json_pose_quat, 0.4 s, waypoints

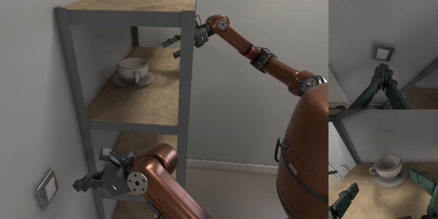R 660 -388 1364, 84 38 -38, 42 -91 2, 138. L 836 254 1178, 85 -11 -51, -13 -99 0, 0. Camera 546 718 1718, 10 -85 -51, -99 -12 0
{"right": {"position": [0.660, -0.388, 1.364], "rotation": [0.114, -0.811, -0.184, -0.544], "gripper": 0.138}, "left": {"position": [0.836, 0.254, 1.178], "rotation": [0.033, 0.867, -0.056, 0.494], "gripper": 0.000}}

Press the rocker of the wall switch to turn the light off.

{"right": {"rotation": [0.117, -0.810, -0.182, -0.545]}, "left": {"position": [0.850, 0.254, 1.165], "rotation": [0.018, 0.868, -0.030, 0.495]}}
